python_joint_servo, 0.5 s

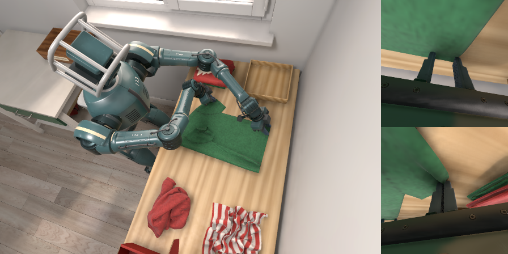R joints 90 -17 -104 84 -118 64 -107, 389 236 17, 40 31 -86, -62 78 -1, 2. L joints 83 19 -92 56 -114 59 -137, 699 141 17, 51 -1 -86, 3 100 1, 34. Torso joints 277. Base. Camera 634 -365 1045, -27 36 -89, 93 34 -14
right.servo_j([1.579, -0.304, -1.823, 1.458, -2.060, 1.115, -1.870])
right.gripper.move(0.002)
left.servo_j([1.443, 0.329, -1.598, 0.986, -1.997, 1.037, -2.388])
left.gripper.move(0.034)
torso.move(0.277)
base.move(0.000, 0.000, 0.000)

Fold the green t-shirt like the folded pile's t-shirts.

right.servo_j([1.574, -0.304, -1.828, 1.450, -2.057, 1.112, -1.876])
right.gripper.move(0.000)
left.servo_j([1.437, 0.318, -1.603, 0.975, -1.997, 1.033, -2.393])
left.gripper.move(0.026)
